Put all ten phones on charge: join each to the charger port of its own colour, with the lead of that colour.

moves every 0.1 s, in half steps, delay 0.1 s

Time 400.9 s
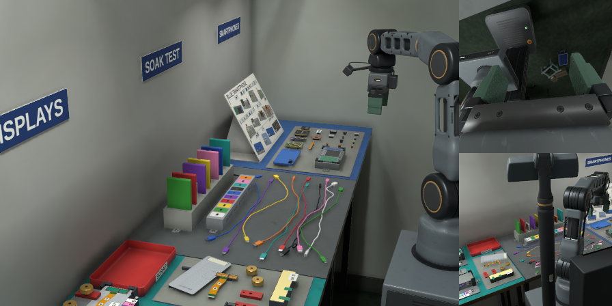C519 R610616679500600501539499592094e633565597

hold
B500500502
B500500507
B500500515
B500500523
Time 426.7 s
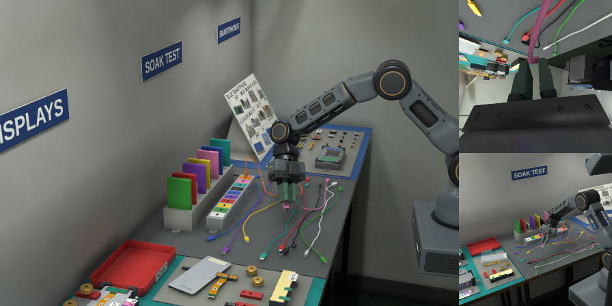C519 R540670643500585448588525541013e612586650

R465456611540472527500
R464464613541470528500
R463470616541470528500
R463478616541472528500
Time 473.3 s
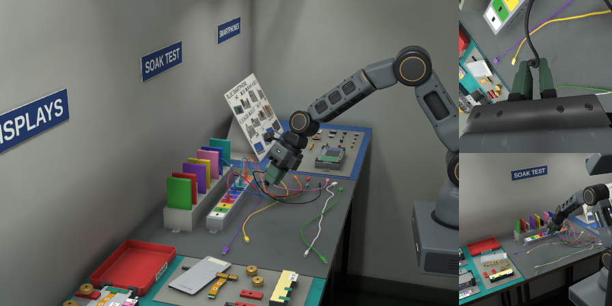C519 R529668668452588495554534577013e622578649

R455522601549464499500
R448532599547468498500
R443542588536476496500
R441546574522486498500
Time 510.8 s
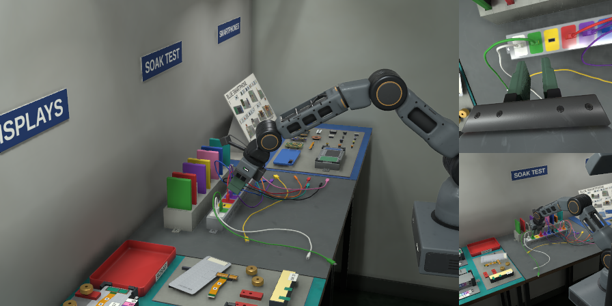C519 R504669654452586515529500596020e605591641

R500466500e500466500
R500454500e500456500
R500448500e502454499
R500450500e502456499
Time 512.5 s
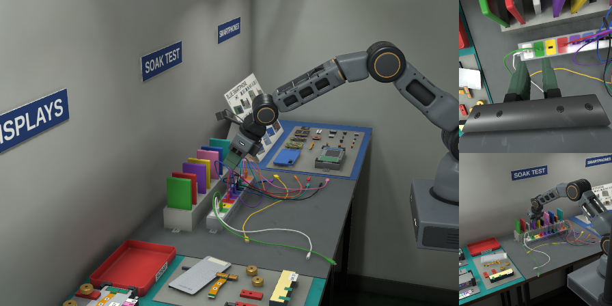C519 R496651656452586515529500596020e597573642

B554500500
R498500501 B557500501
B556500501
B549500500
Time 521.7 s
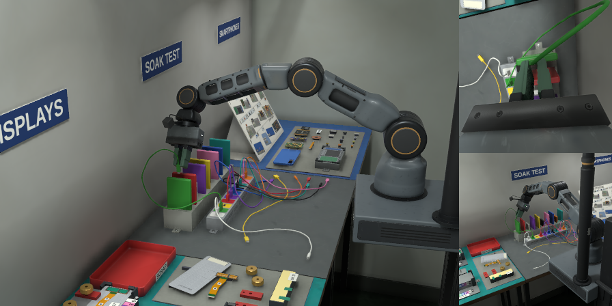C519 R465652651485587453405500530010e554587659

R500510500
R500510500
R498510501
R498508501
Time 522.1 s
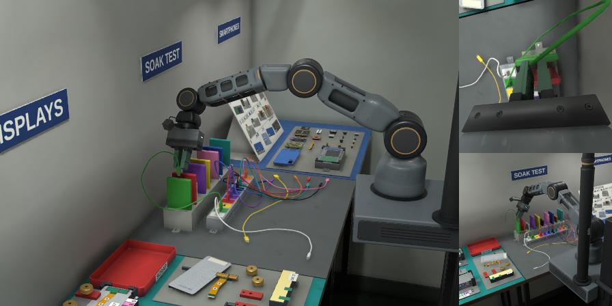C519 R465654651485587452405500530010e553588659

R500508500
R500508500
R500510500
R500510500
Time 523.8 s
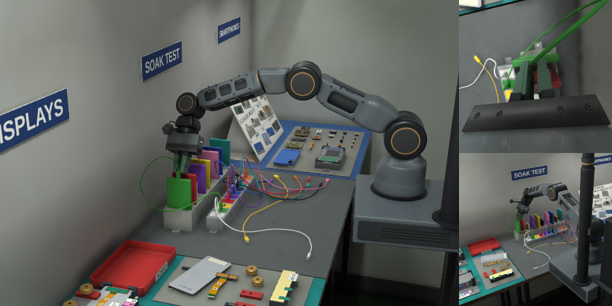C519 R465657651485586452405500530010e553589659

hold
hold
R502496501
R506480513
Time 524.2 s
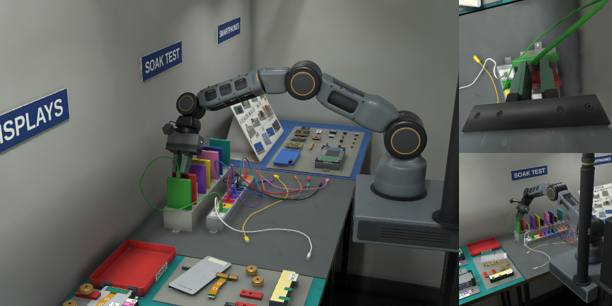C519 R465657651485586452405500530016e553589659

R514458527502500499500
R527434549512500497500
R542422565523500492500
R560426577532500489500
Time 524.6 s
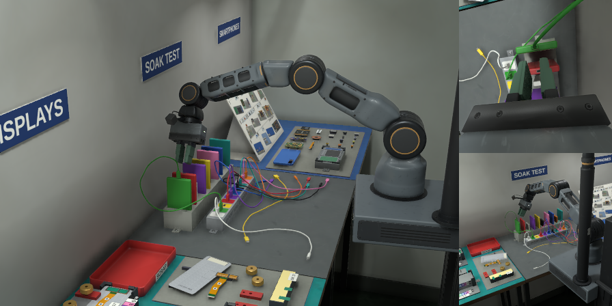C519 R470646659486589457405499530016e558581661

R576438583538500486511
R589454586540500485500
R597472586543500484500
R603492582545500484500
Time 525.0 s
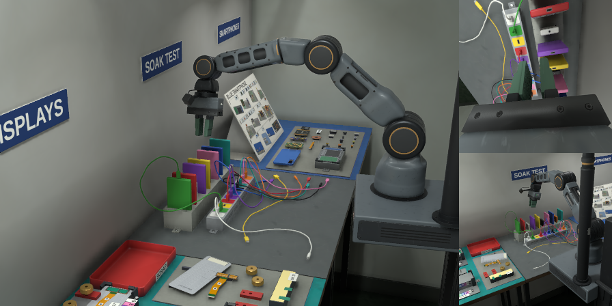C519 R486634678494599484405500530023e571566661

R606504579545500484500
R609516576545500484500
R611526574545502484500
R610534570543502484500
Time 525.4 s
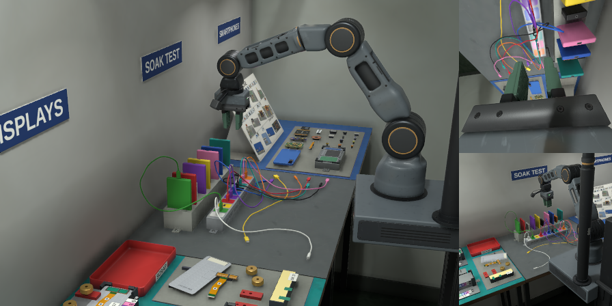C519 R509635695505598517405500530027e584557659

R609540566543500484500
R608546562544500486500
R604550557542500487500
R604556555540500485500
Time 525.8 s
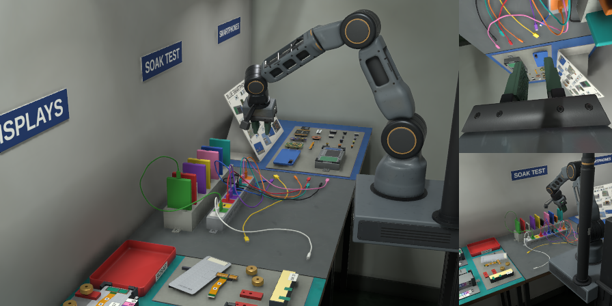C519 R532644709514587547405499530027e591553659

R601560554538500486500
R598562550536500488500
R595564547536500488500
R593570546534500489500
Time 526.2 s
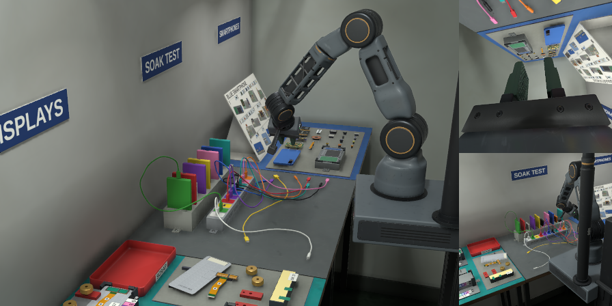C519 R554657721521570568405500530027e588555664

R590574542532500489500
R589576540527498491500
R587580539517498495500
R580584537510500497500
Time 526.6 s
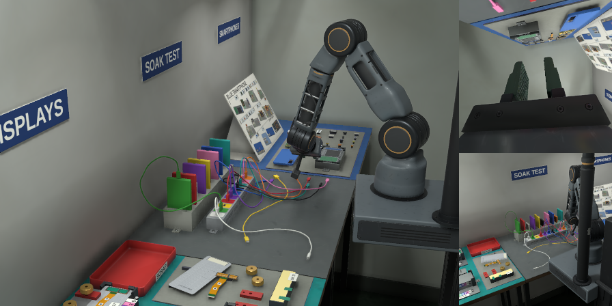C519 R574673731525552581404500530027e579567678

R568582531
R547566521
R527546509
R511524503
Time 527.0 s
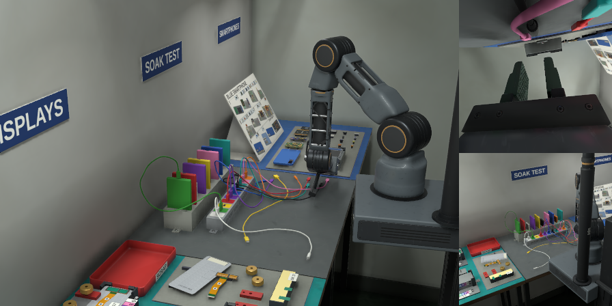C519 R587689737526550583405500530027e577579692

hold
R499502498
hold
R500502500500500500491
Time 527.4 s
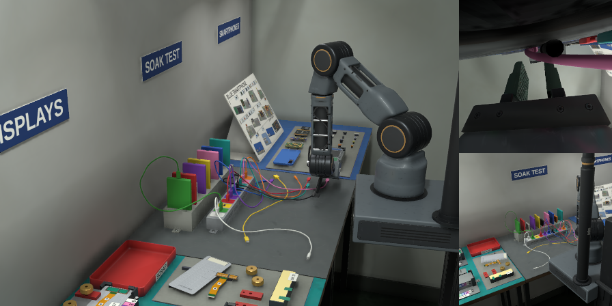C519 R587690737526550583405500530027e577580693

R498504499500498500500
R497508497500496500500
R497512497
R498514501
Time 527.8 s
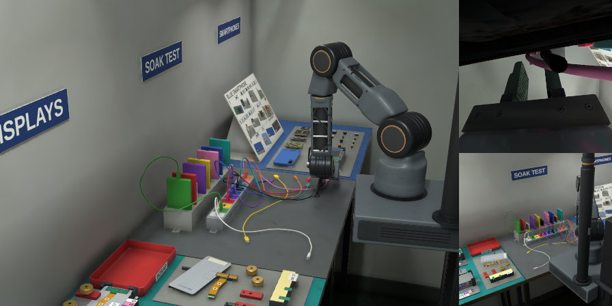C519 R587692736525550583404500529019e576582693

R498512501
R500510500
R500506500
hold
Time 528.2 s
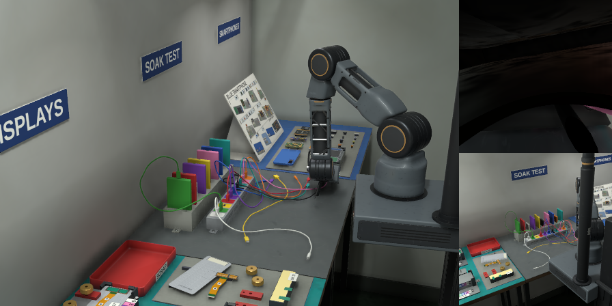C519 R586694736525550583404500528018e575584694

R500504500498500501482
hold
hold
hold
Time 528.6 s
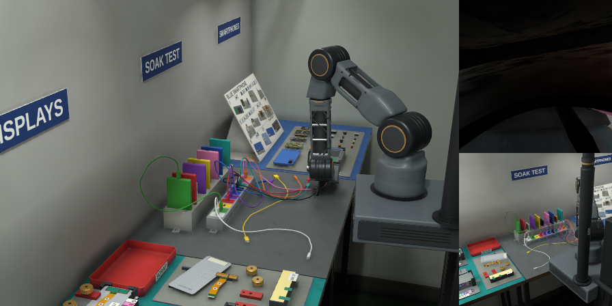C519 R587694736525550583404500529015e575584694

hold
hold
hold
hold
R491482498
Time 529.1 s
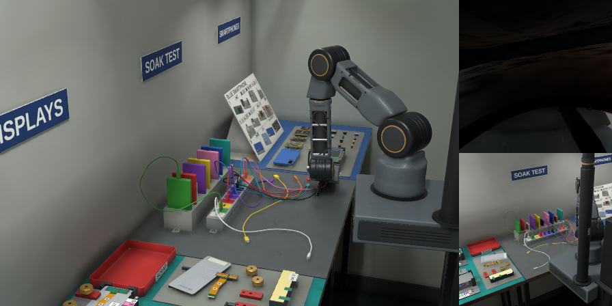C519 R587694736525550583404500529010e575584694

R478456496
R458430490492500502500
R438416485485500504500
R424416485475502509500
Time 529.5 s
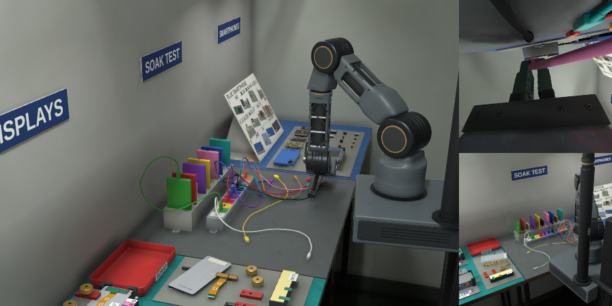C519 R580683735524554581404500528010e579569682

R419422484466502511500
R419428482464500512500
R419434482464500512500
R417440483463500510500
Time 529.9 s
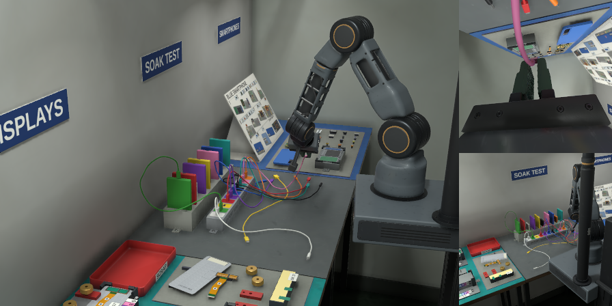C519 R562666731520572566404500529010e589557669

R415442483462500512500
R412442480460500513500
R407442477458500513500
R398444475456500514500
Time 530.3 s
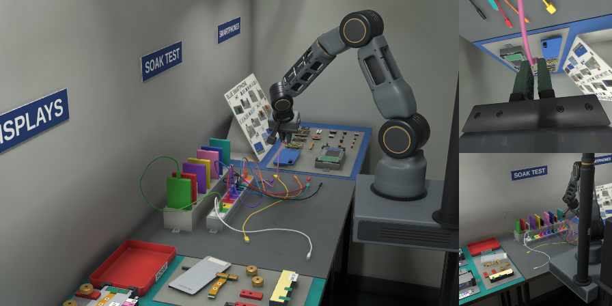C519 R543652726513589543404500529010e591555667

R392446475452500515500
R390452476450500515500
R389456474448500516500
R387466472446500516500
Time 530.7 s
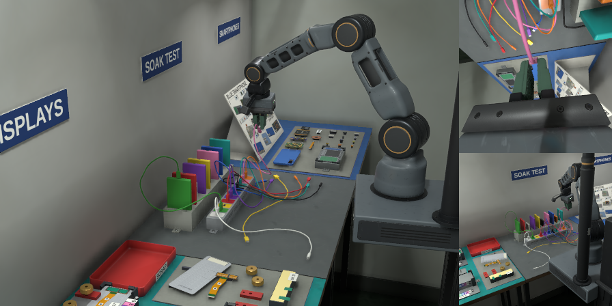C519 R520641721503599510404500529010e582561672

R387478472447500518500
R389498472445502519500
R396518474446502516500
R418550479456500512500
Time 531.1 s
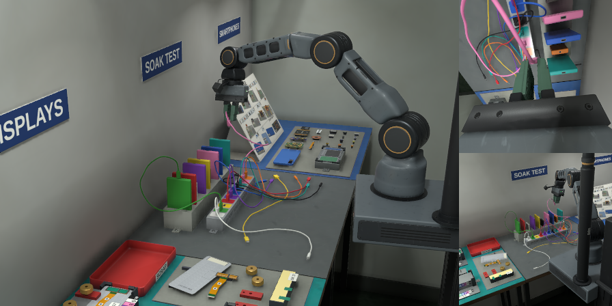C519 R495637714490595471404499530010e568581682

R440574485467500509500
R467572492481502505500
R489556497
R500532500
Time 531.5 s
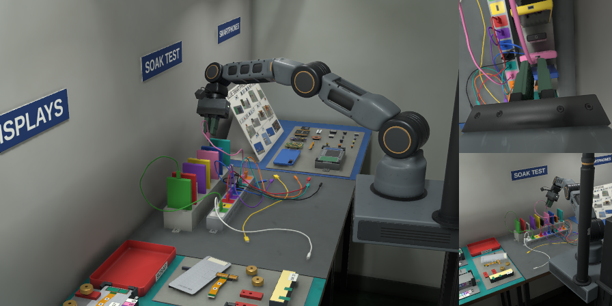C519 R484650710485586452404500530010e561597687

hold
hold
hold
hold
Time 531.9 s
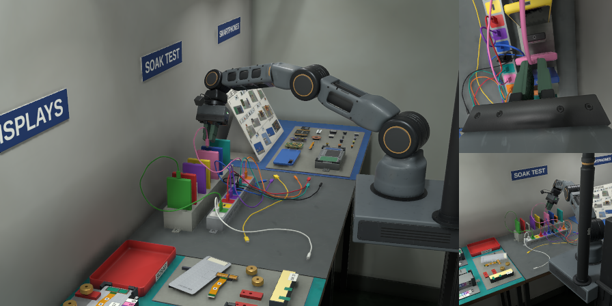C519 R484652710485586452405500530010e561597687

hold
hold
hold
hold
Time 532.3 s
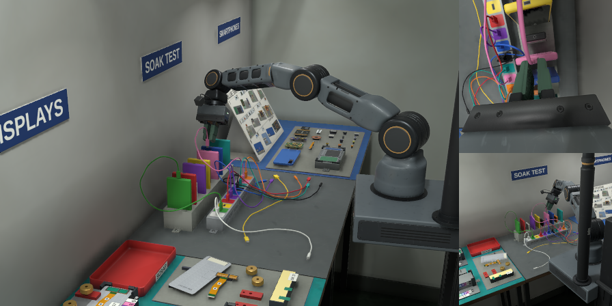C519 R484652710485586452405500530010e561597687

hold
hold
hold
hold
R500508500
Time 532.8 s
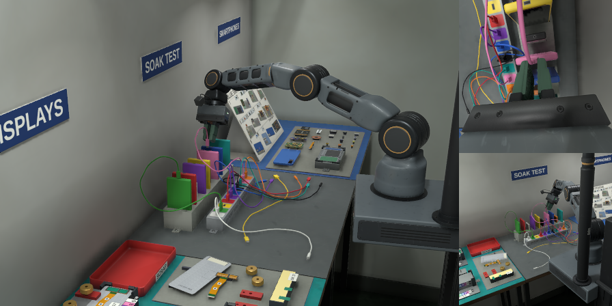C519 R484652710485586452405500530010e561597687

R500516500
R500516500
R500512500
R500512500
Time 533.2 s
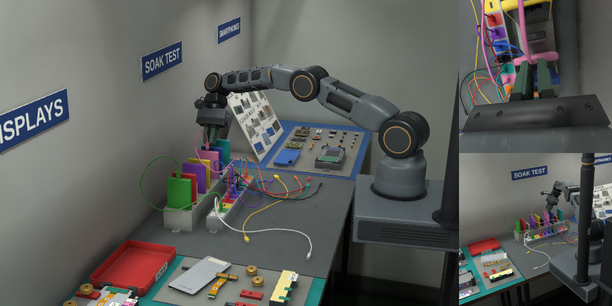C519 R484655710485586452405500530010e561598687

R500514500502500499500
R498518501
R498520499501500498500
R498518499
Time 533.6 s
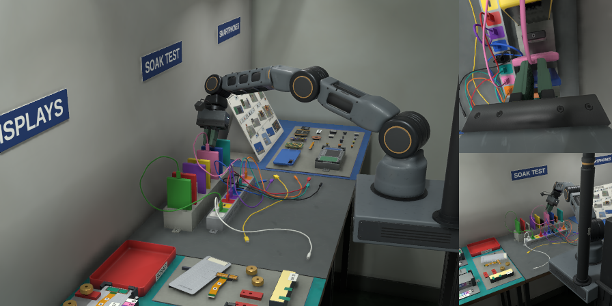C519 R484657710485586452405500530010e560599687

hold
hold
R500508500
R500502500502500499510
R500500500500500500506
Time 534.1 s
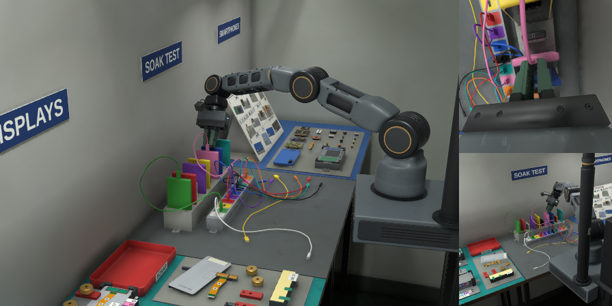C519 R484657710485586452405500530010e561598687

hold
hold
hold
hold
hold
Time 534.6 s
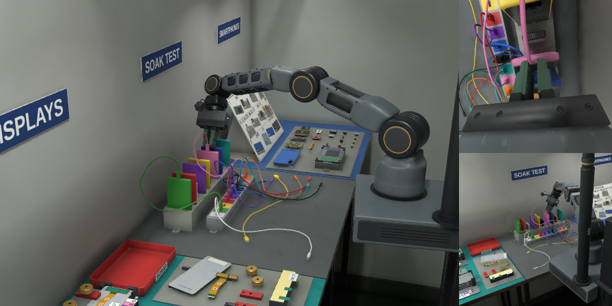C519 R484657710485586452405500530010e561598687

hold
R502496501
R506480513
R511458526502500499500
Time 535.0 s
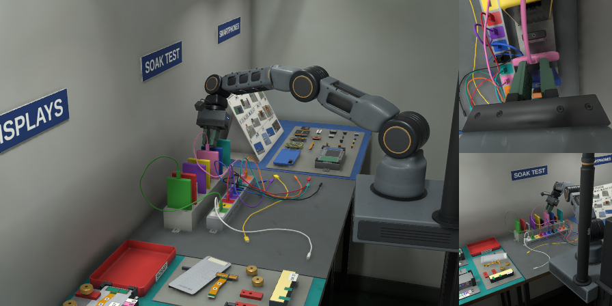C519 R484655712485586452405500530016e561598688

R524434543511500495500
R540418556521500492500
R558420563530500490500
R575434565538502486510
